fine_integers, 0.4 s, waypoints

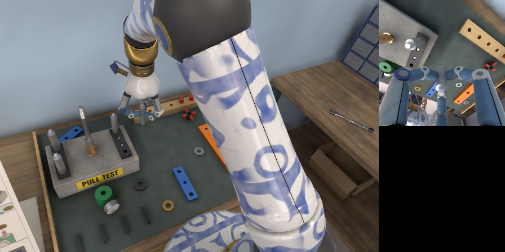R 536 45 929, -1 0 -100, 0 -100 0, 13, tips 0 -15 131, 13 7 132, -12 7 132. Base. Camera 42 229 1453, 56 -40 -73, -47 -88 11
53599,4464,92904,-31400,-63,111,1293,0,-1476,13142,1263,697,13180,-1238,700,13162,0,0,0

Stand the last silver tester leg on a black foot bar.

48590,10781,92304,-31388,-65,259,0,0,-1011,12909,421,241,12657,-400,245,12653,-3,-1,0
